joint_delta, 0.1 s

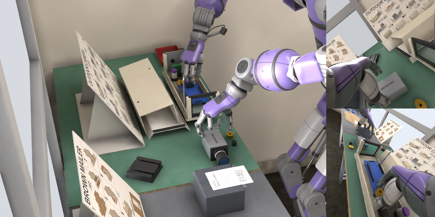R joints 98 63 -94 120 63 -44 21, 452 -155 36, -1 -1 -100, 73 68 -1, 29, tips 14 25 125, 24 69 126, 6 69 125, -10 40 65. L joints 120 57 -120 121 41 -57 84, 488 195 42, 0 0 -100, -100 1 0, 70, tips 15 -4 125, 24 -89 126, 7 -90 125, -10 -41 66. Torso joints 463. Base. Camera 900 1457 959, -17 -83 -53, -97 23 -6

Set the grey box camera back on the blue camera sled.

R519486493421756520121499t500500500i500500500m500500500r500500501 Lt500500500i500500500r500500500 B500500500
